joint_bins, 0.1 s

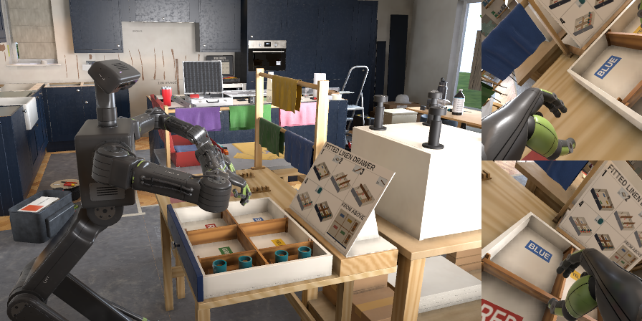R joints 77 27 -82 118 44 -94 82, 449 -32 134, 0 0 -100, 100 7 0, 45, tips 15 17 124, 24 77 126, 6 77 126, -10 40 66, -21 39 59. L joints 92 67 -98 127 55 -64 62, 447 229 132, -1 -1 -100, -99 14 1, 45, tips 15 -17 125, 24 -77 126, 7 -77 126, -10 -40 66, -21 -39 60. Torso joints 374. Base. Camera 161 -1452 717, 21 94 -28, 98 -21 0

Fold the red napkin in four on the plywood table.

128 129 128 128 128 129 128 121 128 128 128 128 128 128 128 128 128 128 128 128 128 128 128 128 127 128 128 128 127 129 121 128 128 128 128 128 128 128 128 128 128 128 128 128 128 128 128 127 149 131
